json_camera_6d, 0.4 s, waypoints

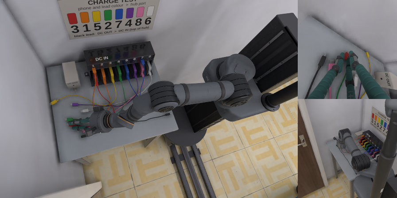R -361 123 914, -91 13 40, -42 -37 -83, 19. Base. Camera 960, 17 -38 -91
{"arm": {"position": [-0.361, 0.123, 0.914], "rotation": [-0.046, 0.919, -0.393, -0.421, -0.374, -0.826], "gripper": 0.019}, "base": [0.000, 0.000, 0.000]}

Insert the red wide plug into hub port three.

{"arm": {"position": [-0.322, 0.104, 0.859], "rotation": [-0.213, 0.889, -0.405, -0.411, -0.458, -0.788], "gripper": 0.000}, "base": [0.000, 0.000, 0.000]}
